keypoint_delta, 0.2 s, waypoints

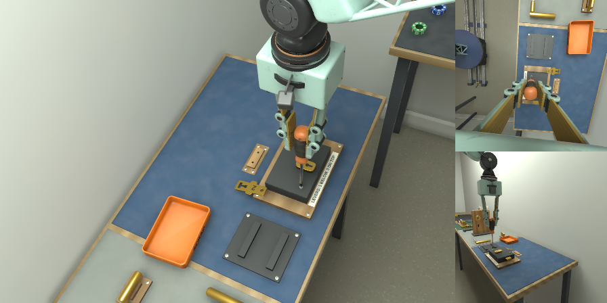R 46 762 543, 0 100 -1, -86 1 51, 32. Camera 990, -11 82 57, 99 13 0

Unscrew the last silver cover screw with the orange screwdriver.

R500499500468500510532500490
